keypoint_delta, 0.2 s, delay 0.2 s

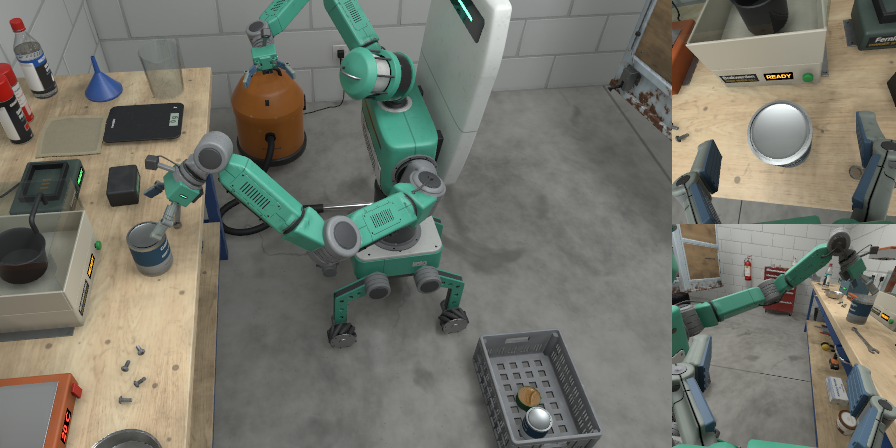R -186 970 1442, 20 9 -98, -98 10 -19, 116. L -407 955 896, -71 66 -23, -30 0 95, 116. Base. Camera 1998, 0 74 68, 100 0 0

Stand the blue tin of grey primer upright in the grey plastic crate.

R501499496501501501501501501 L502501496500499500499501500 B499501501
